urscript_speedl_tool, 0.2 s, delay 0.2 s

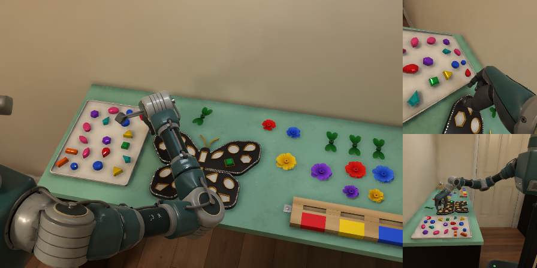R -201 1130 1005, 0 100 3, -33 -3 94, 15, tips 15 25 124, 15 68 126, 6 44 74, -10 41 66, -21 39 60. Base. Camera 1967, -3 76 65, 100 4 0

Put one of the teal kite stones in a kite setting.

speedl(in_tool([0.162, 0.149, 0.000, 0.00, 0.01, -0.16]), a=5)
rq_move(213)
set_thumb([0.000, 0.000, 0.000])
set_index([0.000, 0.000, 0.000])
set_middle([0.000, 0.000, 0.000])
set_ring([0.000, 0.000, 0.000])
set_little([0.000, 0.000, 0.000])
set_base([0.000, 0.000, 0.00])
